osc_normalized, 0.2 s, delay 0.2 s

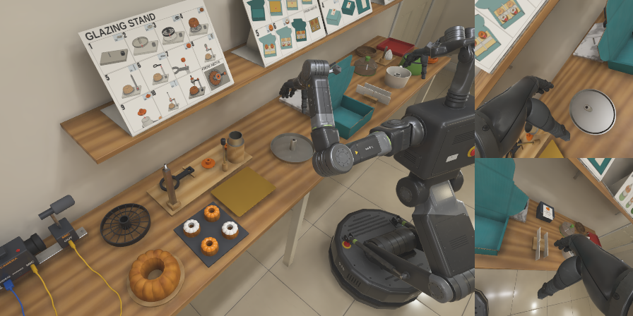R 397 -173 263, 0 0 -100, 100 0 0, 96, tips 15 -12 123, 21 106 124, 4 106 125, -13 107 122, -28 104 102. L 331 482 283, 0 0 -100, -100 0 0, 96, tips 15 12 123, 21 -106 124, 4 -106 125, -13 -107 122, -28 -104 102. Base. Camera -571 1073 987, 68 -26 -69, -35 -94 0

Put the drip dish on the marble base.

[-0.004, -0.002, 0.001, 0.000, 0.000, 0.000, -1.00, 0.000, 0.000, 0.000, 0.000, 0.000, 0.000, 0.000, 0.000, 0.000, 0.000, 0.000, 0.000, 0.000, 0.000, 0.000, -0.004, -0.002, 0.002, 0.000, 0.000, 0.000, -1.00, 0.000, 0.000, 0.000, 0.000, 0.000, 0.000, 0.000, 0.000, 0.000, 0.000, 0.000, 0.000, 0.000, 0.000, 0.000, 0.000, 0.015, -0.007]
